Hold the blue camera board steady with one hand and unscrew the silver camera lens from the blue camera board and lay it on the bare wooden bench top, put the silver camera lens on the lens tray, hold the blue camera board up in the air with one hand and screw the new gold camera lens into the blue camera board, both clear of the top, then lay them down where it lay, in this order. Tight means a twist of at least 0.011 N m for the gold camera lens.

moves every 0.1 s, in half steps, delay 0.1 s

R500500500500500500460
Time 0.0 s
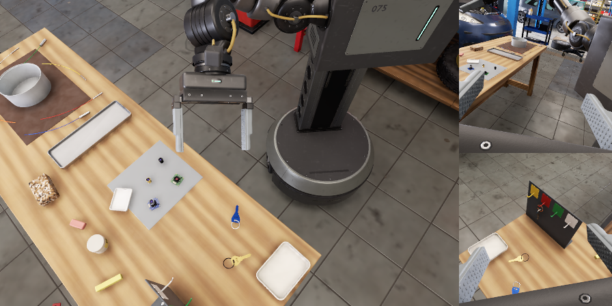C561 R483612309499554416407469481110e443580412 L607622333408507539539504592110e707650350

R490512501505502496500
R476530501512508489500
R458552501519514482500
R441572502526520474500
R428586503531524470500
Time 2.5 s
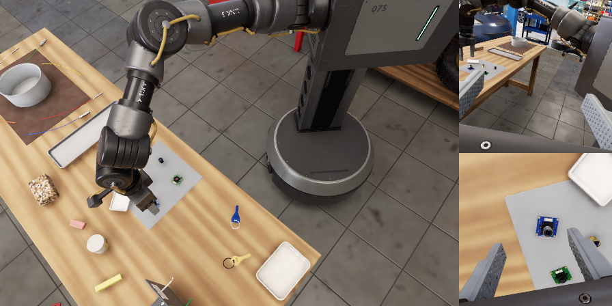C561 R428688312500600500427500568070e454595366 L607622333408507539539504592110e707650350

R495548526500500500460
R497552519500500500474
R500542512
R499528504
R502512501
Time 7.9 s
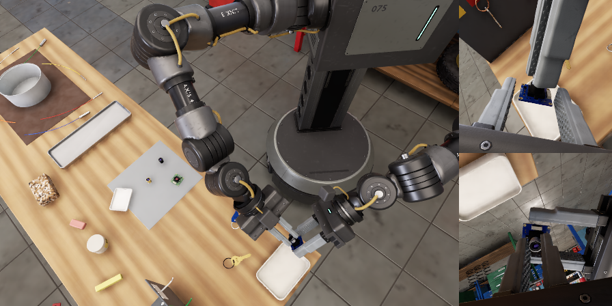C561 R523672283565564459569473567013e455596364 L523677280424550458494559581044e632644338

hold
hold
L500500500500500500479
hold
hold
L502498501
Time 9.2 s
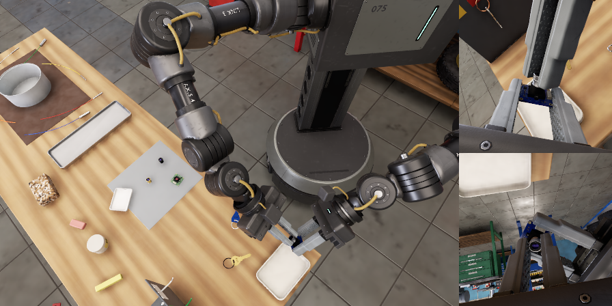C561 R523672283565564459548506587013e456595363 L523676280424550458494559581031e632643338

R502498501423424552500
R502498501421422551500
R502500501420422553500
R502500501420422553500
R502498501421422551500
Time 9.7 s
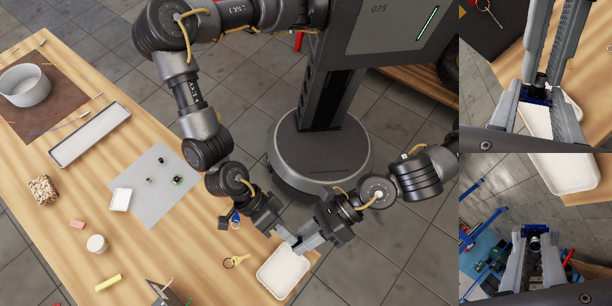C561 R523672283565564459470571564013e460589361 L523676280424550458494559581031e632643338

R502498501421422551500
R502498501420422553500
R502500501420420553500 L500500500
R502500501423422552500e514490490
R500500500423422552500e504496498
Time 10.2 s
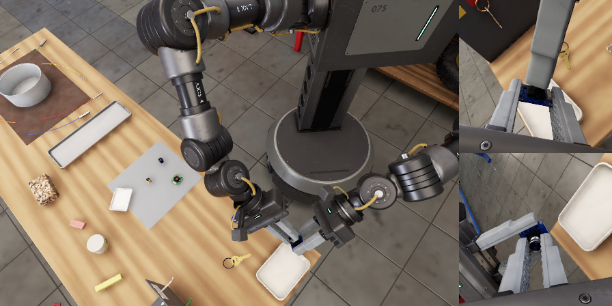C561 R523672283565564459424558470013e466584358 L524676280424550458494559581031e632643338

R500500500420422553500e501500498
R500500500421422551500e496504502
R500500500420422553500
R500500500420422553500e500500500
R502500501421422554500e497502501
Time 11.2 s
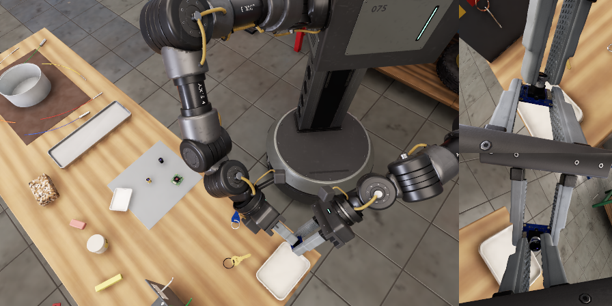C561 R523672283565564459534427441013e468582357 L523676280424550458494559581031e632643338

R500500500571570454500
R499500502577576448500
R500500500577578448500
R500500500577578448500
R500498500577576448500
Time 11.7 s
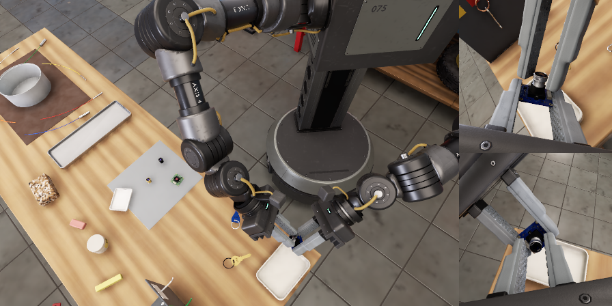C561 R523672283565564459463479409020e463586359 L523676280424550458494559581031e632643338

R502498501579576449500
R500500500578576451500
R502500501578578451500
R500500500576576450500
R500500500577576448500
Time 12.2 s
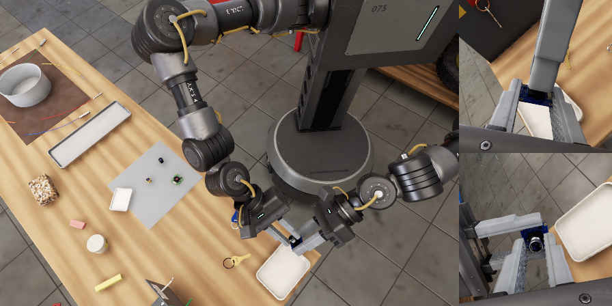C561 R523672283565564459424556466020e459591362 L523676280424550458494559581031e632643338

R499500502577576448500
R500498500576578450500
R500500500578576451500e496506502
R502500501576576450500
R502498501576576450500e500498500
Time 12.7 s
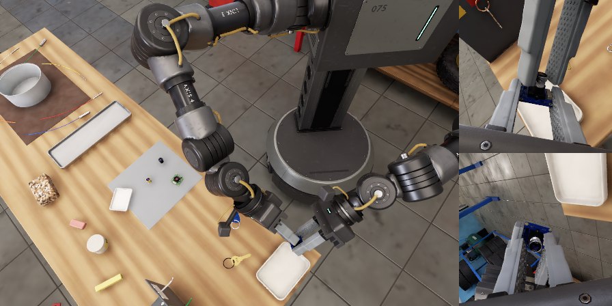C561 R523672283565564459458575551020e455596364 L523676280424550458494559581031e632643338

R500500500577578448500
R500498500577576448500e504494498
R500500500577576448500
R501498498579576449500e504496498
R500500500579576449500
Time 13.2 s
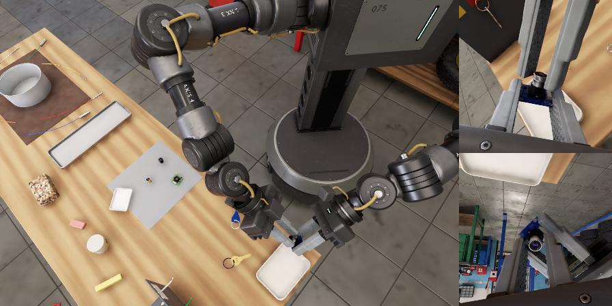C561 R523672283565564459543513589020e455596364 L523676280424550458494559581031e632643338

R502498501577578448500e504494498
R501500503576576450500
R500498500576576450500
R500502500572572452500
R500500500547546469500
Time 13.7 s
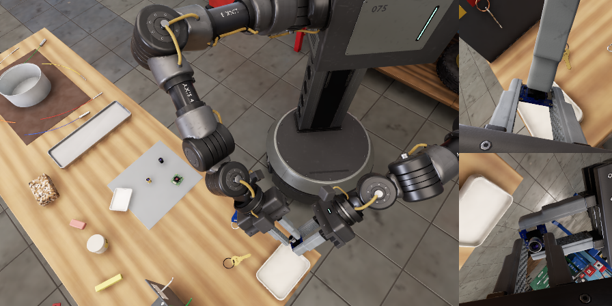C561 R523672283565564459575440526020e455597364 L523676280424550458494559581031e632643338

R500500500518518488500
hold
R502500501500500500500
hold
R500500500500500500489
hold
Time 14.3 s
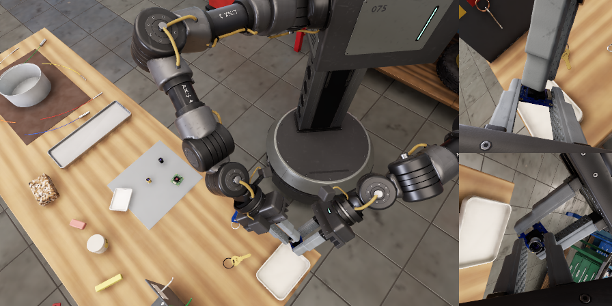C561 R523672283565564459572431506020e454599365 L523676280424550458494559581031e632643338

R502498501483484511500
R502498501456454531500
R502498501434432545500
R502500501425426549500
R502500501425426549500
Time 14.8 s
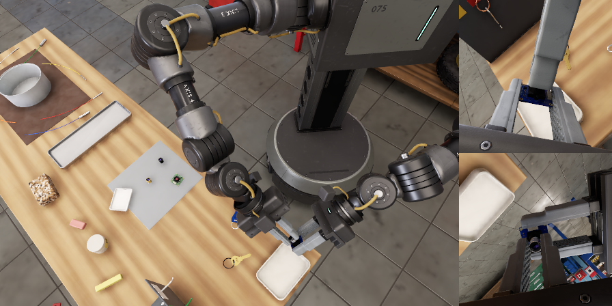C561 R523672283565564460574457551013e455596364 L523676280424550458494559581031e632643338

R500500500424426550500
R500498500424424550500
R500498500424424550500
R502500501424426550500
R502500501425428549500
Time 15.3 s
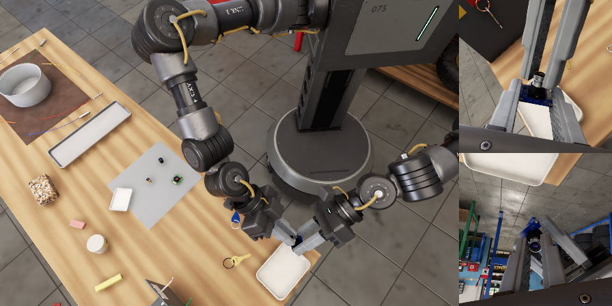C561 R523672283566564459523534591013e459591362 L523676280424550458494559581031e632643338

R502500501424426550500
R500498500424424550500
R500498500424424550500
R500500500424426550500
R502500501425426549500
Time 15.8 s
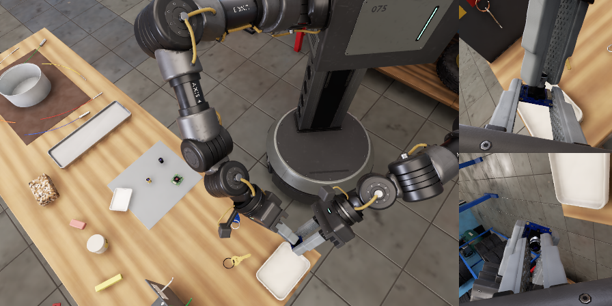C561 R523672283566564459449577539013e463586359 L523676280424550458494559581031e632643338

R502500501424426550500e515486491
R500498500424426550500e508492496
R500500500425426549500e500500500
R500500500426426550500e501500498
R500500500424426550500e500500500
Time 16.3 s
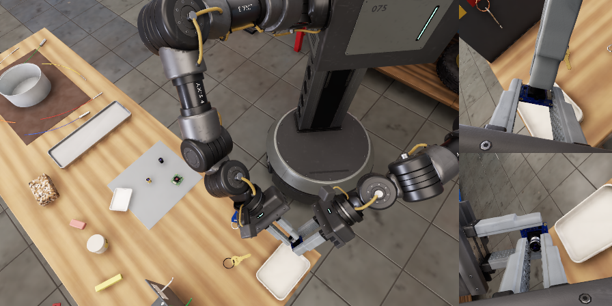C561 R523672283565564459426542448013e466584358 L523676280424550458494559581031e632643338

R502498501424424550500e499500502
R502498501425424549500e500500500
R502498501425426549500e497502501
R500500500424426550500e500500500
R500500500424426550500e499502502
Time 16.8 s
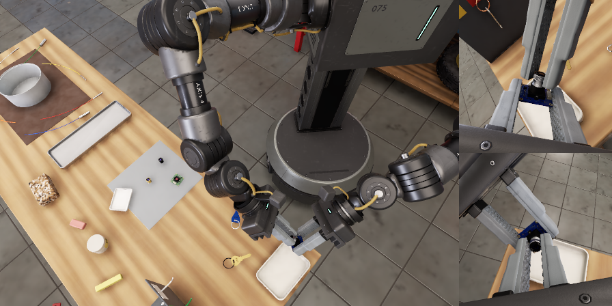C561 R523672283565564459470472409013e466584358 L524676280424550458494559581031e632643338

R500500500424424550500
R502498501457456529510
R502498501515514491507
R502498501559558462500
R500500500574574450500
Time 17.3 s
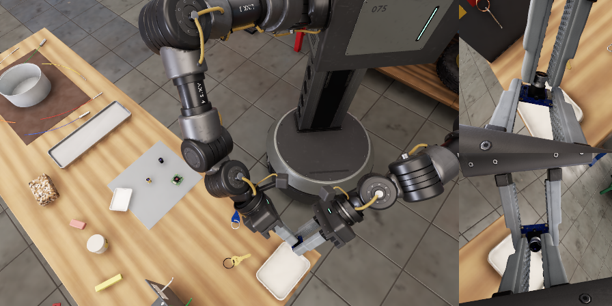C561 R523672283565564459509440421021e467583357 L524676280424550458494559581031e632643338

R500500500576576450500
R500500500576574450500
R500500500576574450500
R499500502575574451500
R499500502575574451500
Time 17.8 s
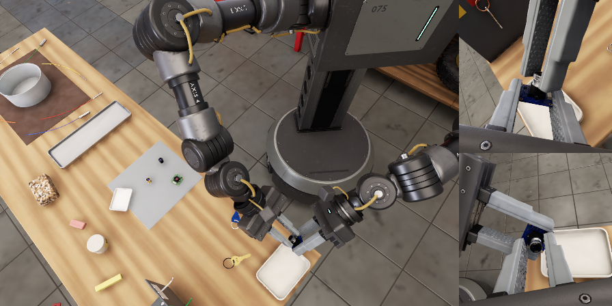C561 R523672283566564460439513421020e461589360 L523676280424550458494559581031e632643338

R500500500575576451500
R500500500575576451500
R502498501575574451500
R502500501575574451500
R500500500575574451500
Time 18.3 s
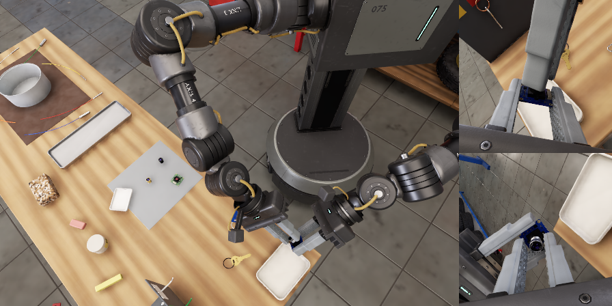C561 R523672283565564460431572502020e457594363 L523676280424550458494559581031e632643338

R500500500574574450500e492510504
R500500500574574450500
R500500500575574451500e500498500
R500498500575574451500
R502498501576574450500e503494499
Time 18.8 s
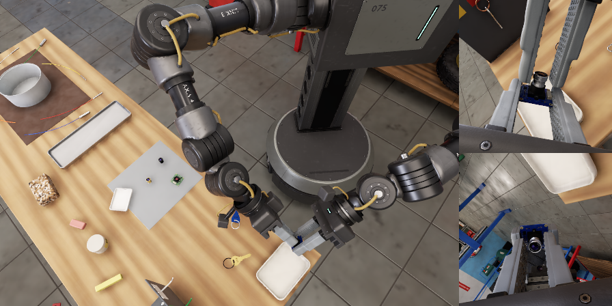C561 R523673283565564459492559580020e455596364 L523676280424550458494559581031e632643338

R502500501576574450500
R500500500575574451500e500500500
R500500500575576451500e500500500
R500498500576576450500e503494499
R500498500576574450500
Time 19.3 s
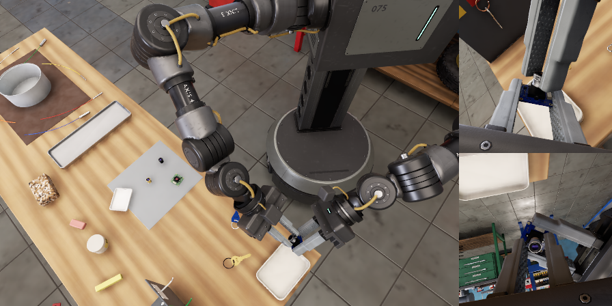C561 R523672283565564459557495582020e455596364 L523676280424550458494559581031e632643338

R500500500575574451500
R500500500575574451500
R502500501560560460500
R502500501530530479500
hold
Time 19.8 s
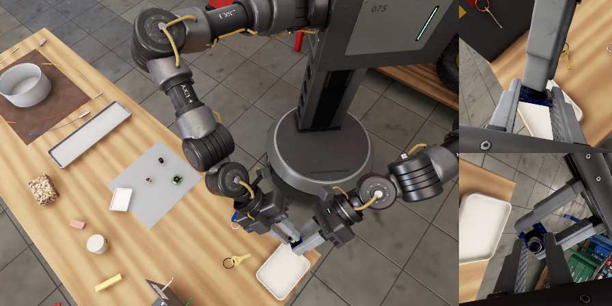C561 R523672283565564459572431508020e454599365 L523676280424550458494559581031e632643338

hold
R500500500499500502489
R499498502495496504500
R500498500470470521500
R500498500441442538500
R500498500426428547500
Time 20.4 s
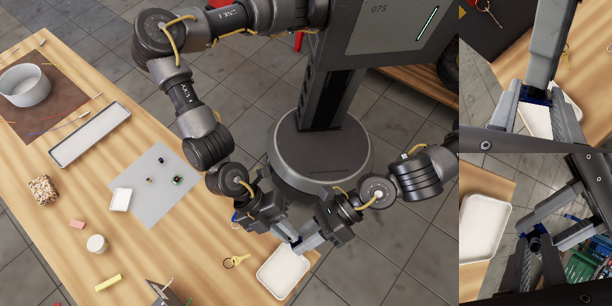C561 R523672283565564459574436518013e454599365 L523676280424550458494559581031e632643338

R500498500425426549500
R500498500424424550500
R503498499424426550500
R503500499425426549500
R502498501424426550500
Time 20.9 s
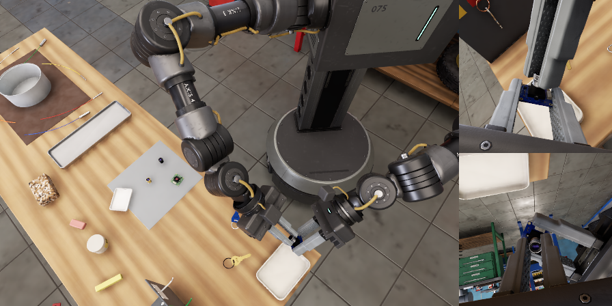C561 R523672283565564459551503586013e457594363 L523676280424550458494559581031e632643338

R500498500424426550500
R502498501425426549500e520474487
R502500501424424550500
R502500501424426550500
R502500501424426550500
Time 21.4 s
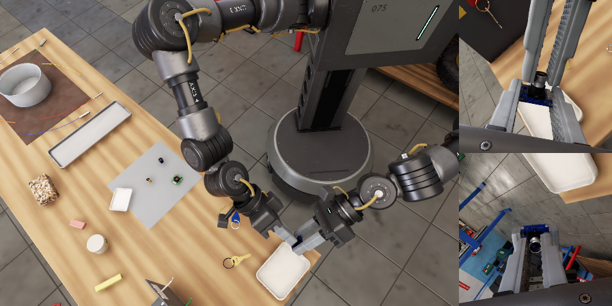C561 R523672283565564459476569569013e461588360 L523676280424550458494559581031e632643338

R502498501426426550500
R502498501426426550500
R502500501425426549500e512492493
R502500501424424550500e505498496
R500500500424424550500e499500502
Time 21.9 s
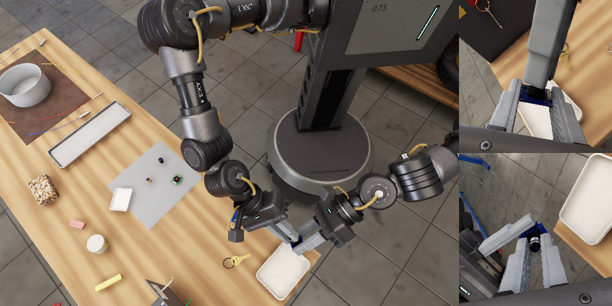C561 R523672283565564459426564482013e466583358 L524676280424550458494559581031e632643338

R500500500424424550500e499500502
R500500500425426549500e499502502
R500500500425426549500e496502502
R500500500424426550500e500498500
R500500500424426550500e496502502
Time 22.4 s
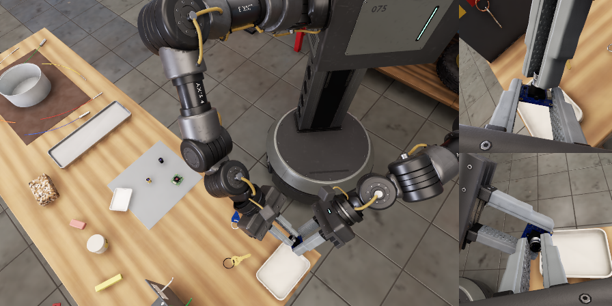C561 R523672283566564459451495413013e466584358 L523676280424550458494559581031e632643338

R502500501425426551500
R500500500426426550500e500500500
R500498500435434544510
R500500500483484511507
R500500500539540473500
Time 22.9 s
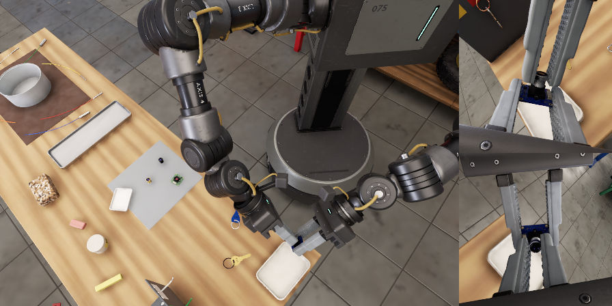C561 R523672283565564460523432430013e467583357 L523676280424550458494559581031e632643338

R500500500569570454500
R499500502576574450500
R501500503576574450500
R500500500576576450500
R500498500576576450500
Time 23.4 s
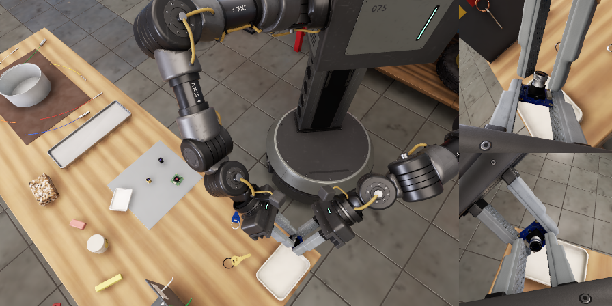C561 R523672283566564459464479409020e462587360 L523676280424550458494559581031e632643338

R500500500575574451500
R502500501575574451500
R502500501576576450500
R500498500576576450500
R500500500575574451500
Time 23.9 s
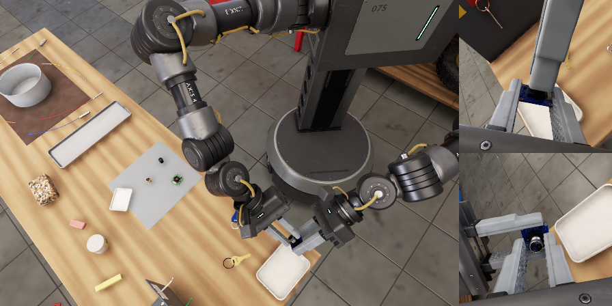C561 R523672283565564459424555464020e457593363 L523676280424550458494559581031e632643338

R500498500575574451500
R500500500575574451500e495508504
R500500500576576450500
R500500500576576450500e500500500
R502498501575574451500
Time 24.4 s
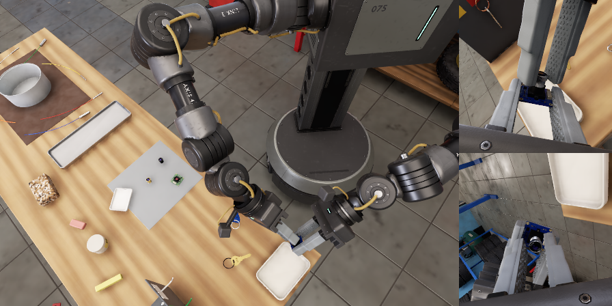C561 R523672283565564459462574556020e455596364 L523677280424550458494559581031e632643338

R502498501575574451500e503492499
R500500500574574450500
R500500500575576449500e500500500
R500500500576576450500
R502498501576574450500e503494499
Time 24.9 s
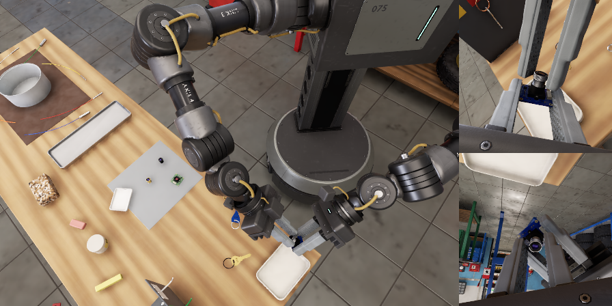C561 R523672283565564459539519590020e455596364 L523676280424550458494559581031e632643338

R500500500576574450500
R500500500576574450500e501498498
R500500500576576450500
R502498501571570454500e495506504
R502500501546544470500
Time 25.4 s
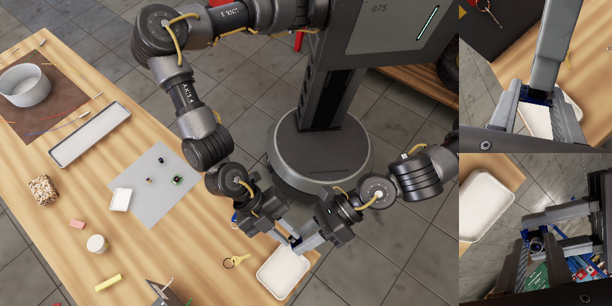C561 R523672283565564459576444533020e455596364 L523676280424550458494559581031e632643338

R500500500517518489500
hold
hold
R500500500500498500489
R500500500495494504500
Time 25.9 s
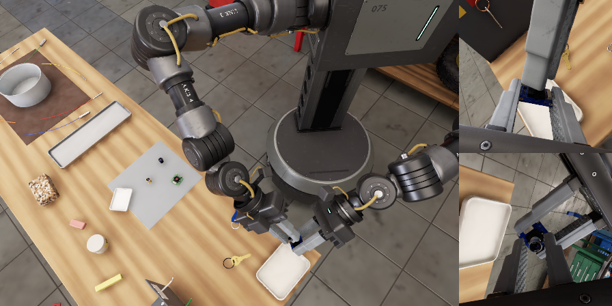C561 R523672283565564459572430505020e454597364 L523676280424550458494559581031e632643338

R500500500470470521500
R502498501441442538500
R502498501428428548500
R502498501425426549500
R500500500425426549500
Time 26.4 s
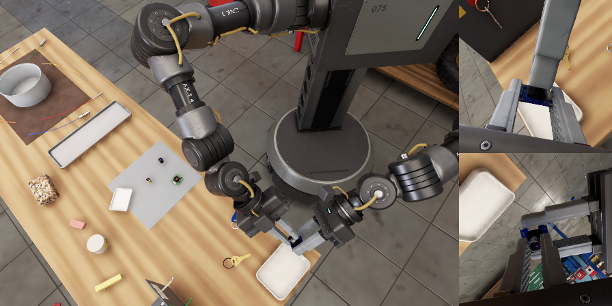C561 R523672283565564459574457551013e456595364 L523676280424550458494559581031e632643338

R500500500425426549500
R500500500424426550500
R502500501424426550500e522472488
R502498501425426551500
R500498500425426551500
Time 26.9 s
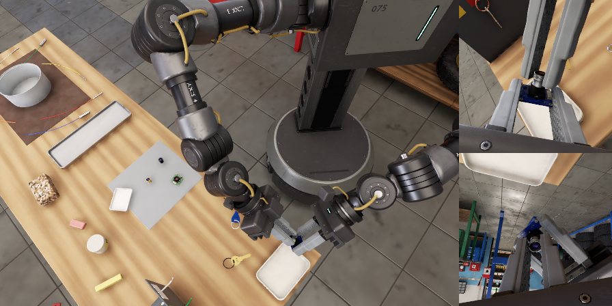C561 R523672283566563459524534591013e460590361 L523677280424550458494559581031e632643338

R500500500424426550500
R500500500424424550500
R500500500424424550500
R500500500425426549500e513488492
R502500501425426549500e508494496
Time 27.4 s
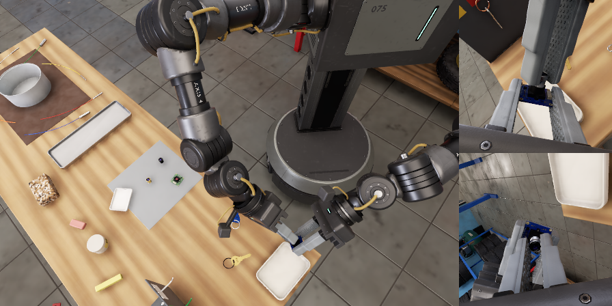C561 R523672283565564460449577538013e466584358 L523676280424550458494559581031e632643338

R500500500424426550500e499500502
R500500500424426550500e499500502
R500498500424426550500e496502502
R502498501424424550500e497502501
R502500501425424549500e500500500
